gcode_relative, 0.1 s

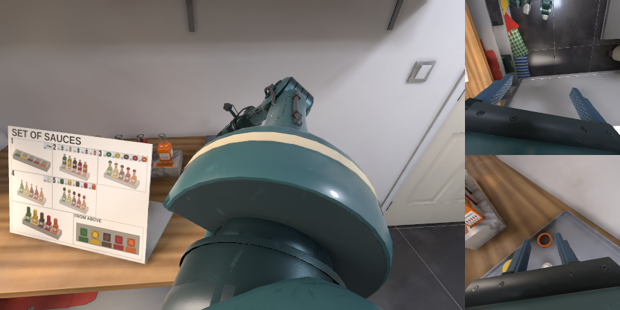R 305 -804 922, 74 -16 -65, -21 -98 0, 47. L 459 188 1254, 0 0 -100, 0 100 0, 110. Base. Head -76 36. Camera 51 -85 1399, 20 -78 -59, -97 -25 0

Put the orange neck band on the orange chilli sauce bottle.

T1 G91 G1 X-0.2 Y-0.4 Z-2.2 A-0.1 B-0.2 C0.1 S46.5
